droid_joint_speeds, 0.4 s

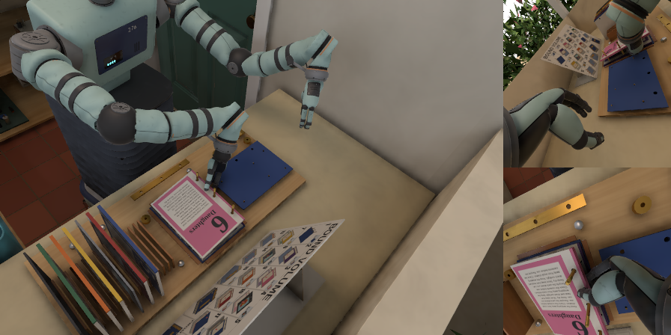R joints 98 28 -89 76 116 -126 8, 558 -135 63, 26 -91 -32, -6 32 -95, 1, tips 12 34 103, 17 47 105, 3 47 105. L joints 75 13 22 66 81 -137 4, 659 177 167, 0 0 -100, -53 85 0, 39, tips 12 -14 104, 18 -65 105, 4 -65 106. Torso joints 181. Base. Camera 909 -555 858, -29 55 -78, 81 58 10

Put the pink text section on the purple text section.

[0.00, 0.00, 0.00, 0.00, 0.00, 0.00, 0.00, 0.96, -0.005, -0.067, 0.033, 0.000, 0.050, 0.023, -0.005, 0.030, 0.014, 0.00, 0.00, 0.00, 0.00, 0.00, 0.00, 0.00, 0.51, 0.000, 0.000, 0.000, 0.000, 0.000, 0.000, 0.000, 0.000, 0.000, 0.000, 0.000, 0.000, 0.000]
